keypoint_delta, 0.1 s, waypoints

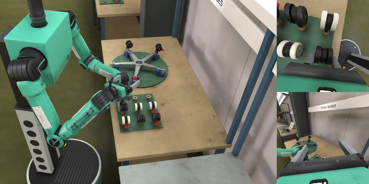R -23 895 1108, 57 7 82, 81 -19 -55, 110. L -53 1278 1284, 6 94 -35, -99 0 -17, 45. Base. Camera 1329, 2 66 75, 100 -3 0

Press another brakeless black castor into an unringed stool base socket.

R500500500500500501500500500 L499448503517500503486500498 B500500500
